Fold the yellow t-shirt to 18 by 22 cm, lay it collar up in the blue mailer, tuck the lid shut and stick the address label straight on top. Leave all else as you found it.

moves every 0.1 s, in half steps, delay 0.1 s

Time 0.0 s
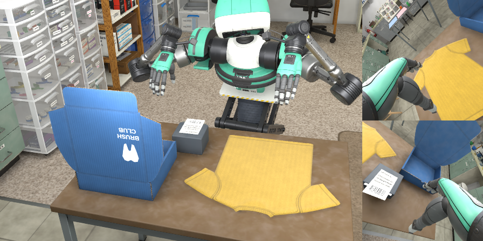C529 R476674640499600499460499409096t515488623i521606624m504606625r487607622l472604602e441682709 L578657580500600500540500592096t515512623i521394624m504394625r487393622l472396602e645671611

hold
B502504502
B507515508
B514529515
B520541521
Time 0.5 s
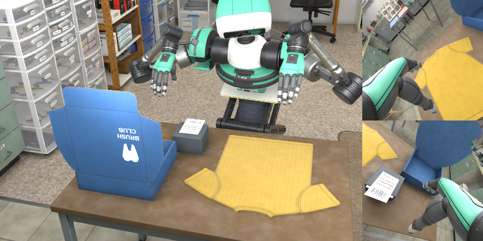C529 R479674636500600499461499408096t515488623i521606624m504606625r487607622l472604602e443682705 L582656577500600499538500592096t515512623i521394624m504394625r487393622l472396602e648671609

B524549525
B525552527
B524550527
R500498503 B521543523
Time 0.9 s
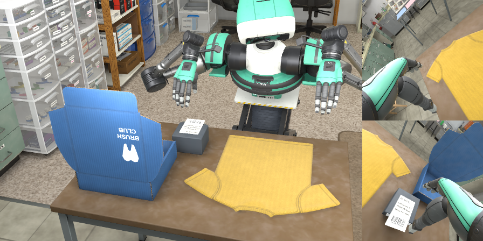C529 R502674611500600500468499405096t515488623i521606624m504606625r487607622l472604602e459682680 L609657560500600500531500595096t515512623i521394624m504394625r487393622l472396602e669671598

B516532517
B509519510
hold
hold
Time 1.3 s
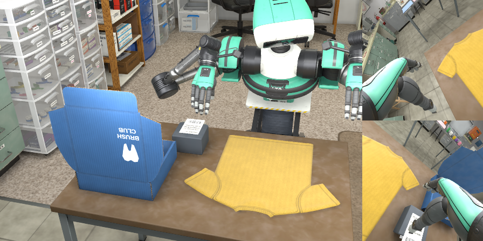C529 R516674598499600500472500404096t515488623i521606624m504606625r487607622l472604602e471682662 L625658551499600500527500596096t515512623i521394624m504394625r487393622l472396602e686671592

hold
hold
hold
L501498502
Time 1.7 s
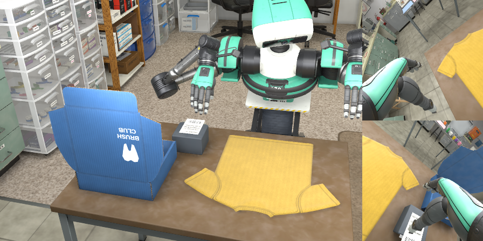C529 R515674599500600500472499404096t515488623i521606624m504606625r487607622l472604602e472682662 L624657552500600500527500596096t515512623i521394624m504394625r487393622l472396602e686671592

hold
hold
hold
hold
R496502490500494500500t500505501i500495501m500494500r500495500l500496502 L486506512500506500500t500495501i500505501m500506500r500506500l500504502e505496503
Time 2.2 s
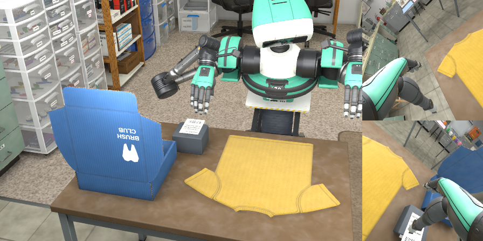C529 R515674599500600499472499404096t515488623i521606624m504606625r487607622l472604602e472682662 L624657552500600500527500596096t515512623i521394624m504394625r487393622l472396602e686671592

R493504480500488500500t500511501i500489501m500489500r500489500l500492504e495494512 L473512526500512500500t500489501i500511501m500511500r500511500l500508504e511490506
R493508474500484500500t500511501i500488501m500488500r500488500l500492504e490486519 L465516533500516500500t500489501i500512501m500512500r500512500l500508504e513488509
R492506472500482500500t500512500i500488500m500488500r500488500e490482522 L461518534500518500500t500488500i500512500m500512500r500512500e512488508
R494508471499480498500t500512500i500489500m500488500r500488500l501494503e490484519 L459520535500520500500t500488500i500511500m500512500r500512500l501506503e512486508
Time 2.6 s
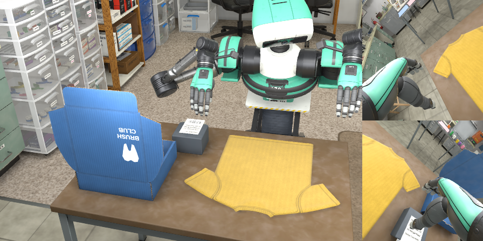C529 R514675595499600500479500402083t515498624i521595626m504596625r488597622l472597606e471681664 L619659556500600500534500594083t515502624i521405626m504404625r488403622l472403606e688669593

R492510470499480498500t500512500i500489500m500488500r500488500l501490503e495494512 L458520537500522500500t500488500i500511500m500512500r500512500l501510503e513482509
R491512468500478500500t500513500i500489500m500488500r500488500l500486502 L456522538501522502500t500487500i500511500m500512500r500512500l500514502e510486505
R490510467500478500500t500511500i500489500m500488500r500488500l500486501 L455522539501522502500t500489500i500511500m500512500r500512500l500514501e499494498
R493514467499476498500t500510500i500488500m500488500r500488500l500489500 L453526543501522502500t500490500i500512500m500512500r500512500l500511500
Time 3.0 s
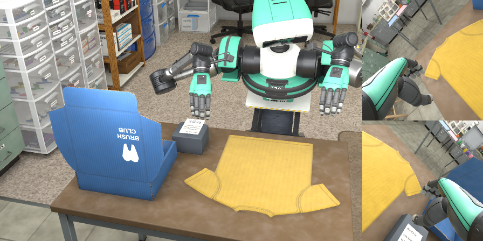C529 R513677589500600500494500400055t515512624i521581626m504581625r488582622l473586609e470679666 L610664564500600500548500588054t515488624i521419626m504418625r488418622l473414609e690666594

R493514467497476500500t500509500i500494500m500495500r500495500l500495500 L450524543500524500500t500491500i500505500m500505500r500505500l500505500
R490516467497476500500t500502500i500495500m500496500r500496500l500496500 L450528543500526500500t500498500i500505500m500504500r500504500l500504500
R490516467500476500500t500503500m500498500r500498500l500496500 L450530543500526500500t500497500m500502500l500504500
R493518467500474500500t500502499i500497499 L450530543501526502500i500503500
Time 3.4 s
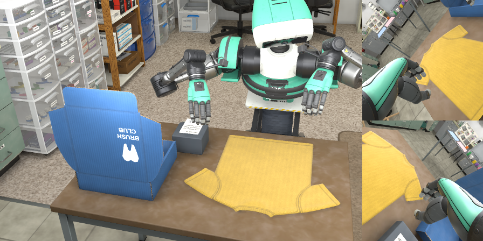C529 R511680582500600500511500401034t515523624i521571626m504572625r488572622l472575609e471682664 L600669573501600500563500578034t515477624i521429626m504428625r488428622l472425609e686668591

R493518467499472498500t501509498i500495499m500497499 L449530544501526502500t500491498i500506499m500503499
R491520468499472498500t500501500i500499500m500499500 L449530544500528500500t500498500i500501500m500501500
R492518470500474500500i500502501 L449530544500528500500t500501500i500499500
R494520471498474501500m500501500 L449532542501528502500i500497500
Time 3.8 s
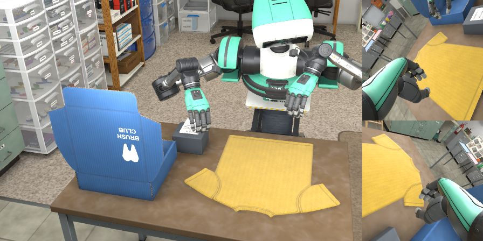C529 R509684575500600500531500405025t516528623i521566625m504568625r488570622l472572609e473685660 L589676582500600500577500564024t515472624i521434625m504432625r488430622l472428609e680671588

R494520471497472500500 L450532543501528502500m500499500
R493522474499472498500 L452534542500528500500
R493522474500472500500 L450532540500528500500
R495522476500470500500 L449532542500530500500
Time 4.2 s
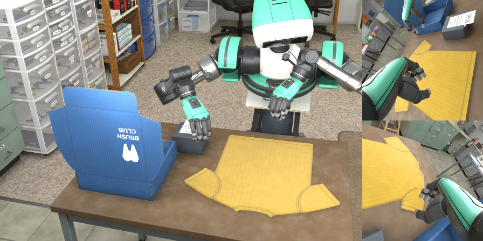C529 R507689568500600500549500413030t515525624i521569626m504569625r488570622l472572609e475686656 L578683591501600500588499547030t515476624i521431625m504431625r488430622l472428609e672675585

R495522476500468500500 L449532542501532502500
R495520476499466498500 L449532544500534503500
R495520476497466500500 L449530544500534503500
R494522478498466501500 L447528543500534500500
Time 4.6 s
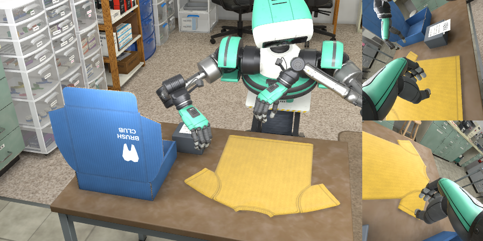C529 R506694563500600500568500427030t515525624i521569626m504569625r488570622l472572609e478687650 L567690599500600500597500525030t515476624i521431625m504430625r488430622l472428609e663680583

R496522480500466500500 L449528542500536500500
R497522479499466498500 L450530540500534500500
R497522479499468498500 L453530538501532502500
R496524483498470501500 L459530535501530502500
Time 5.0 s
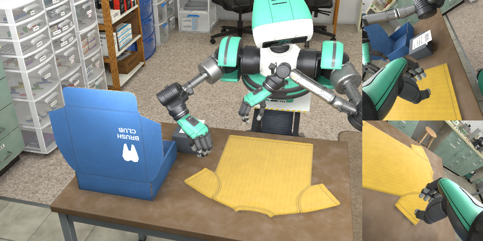C529 R505698558500600500584500446030t515525624i521569626m504569625r488570622l472572609e482687643 L556696608501600500600499500030t515476624i521431625m504430625r488430622l472428609e652684582

R498526486498474501500 L464530531500526503500
R498528489500478500500 L465530527498522501500
R499528490500482500500 L470532523500518500500
R499528493500486500500 L476534518500514500500
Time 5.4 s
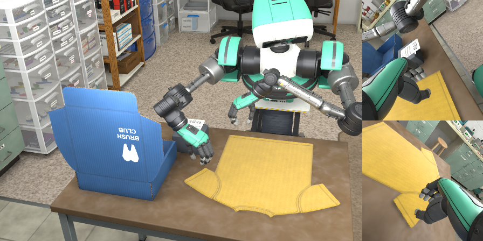C529 R505704555500600500593500464030t515525624i521569626m504569625r488570622l472572609e486686638 L548703615500600500598500481030t515476624i521431625m504430625r488430622l472428609e644687583

R500530494500490500500 L483534514501510502500
R500530497498494501500 L488534510501506502500
R499532498498496501500 L491536505500504500500
R500538500 L494540502
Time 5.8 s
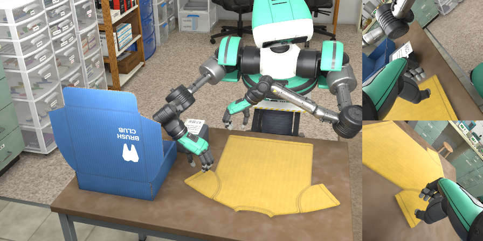C529 R504710554500600500596500471030t515525624i521569626m504569625r488570622l472572609e488687636 L544710618500600500596500473030t515476624i521431625m504430625r488430622l472428609e640691584

R500542500 L496542501
R501528502 L500528500
R500508500 L500510500
hold
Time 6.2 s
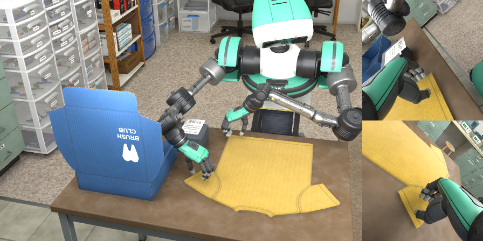C529 R504718553500600500596500472030t515525624i521569626m504569625r488570622l472572609e489690637 L543718618501600500596499472030t515476624i521431625m504430625r488430622l472428609e641694586

hold
hold
Re494492502
Re487480506
